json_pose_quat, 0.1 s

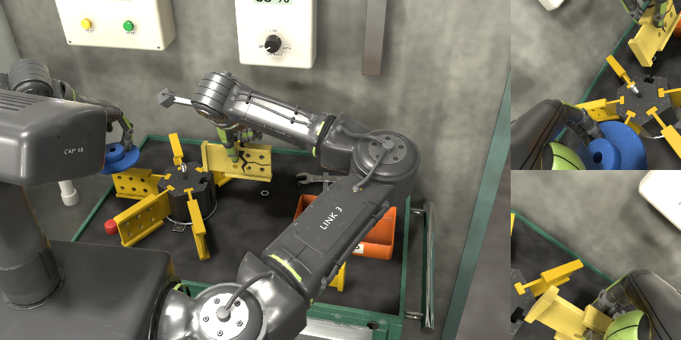R 520 -115 1124, 1 1 -100, 99 -11 1, 0, tips 15 39 124, 24 53 125, 6 54 125, -11 43 56, -22 42 51. L 487 133 1137, 0 0 -100, -83 56 0, 39, tips 15 -20 124, 24 -74 125, 7 -74 125, -10 -43 56, -22 -42 51. Base. Camera -324 -349 1762, 77 18 -62, 18 -98 -6
{"right": {"position": [0.520, -0.115, 1.124], "rotation": [0.000, 0.746, 0.665, 0.004], "gripper": 0.000, "thumb": [0.015, 0.039, 0.124], "index": [0.024, 0.053, 0.125], "middle": [0.006, 0.054, 0.125], "ring": [-0.011, 0.043, 0.056], "little": [-0.022, 0.042, 0.051]}, "left": {"position": [0.487, 0.133, 1.137], "rotation": [0.000, 0.471, -0.882, 0.002], "gripper": 0.039, "thumb": [0.015, -0.020, 0.124], "index": [0.024, -0.074, 0.125], "middle": [0.007, -0.074, 0.125], "ring": [-0.010, -0.043, 0.056], "little": [-0.022, -0.042, 0.051]}, "base": [0.000, 0.000, 0.000]}

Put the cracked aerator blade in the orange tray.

{"right": {"position": [0.515, -0.165, 1.123], "rotation": [-0.001, 0.747, 0.665, 0.004], "thumb": [0.018, 0.061, 0.114], "index": [0.021, 0.041, 0.120], "middle": [0.005, 0.044, 0.120], "ring": [-0.011, 0.043, 0.055], "little": [-0.021, 0.041, 0.052]}, "left": {"position": [0.487, 0.133, 1.138], "rotation": [0.000, 0.471, -0.882, 0.001], "gripper": 0.024, "thumb": [0.016, -0.039, 0.120], "index": [0.023, -0.064, 0.123], "middle": [0.007, -0.064, 0.122], "little": [-0.021, -0.041, 0.051]}}
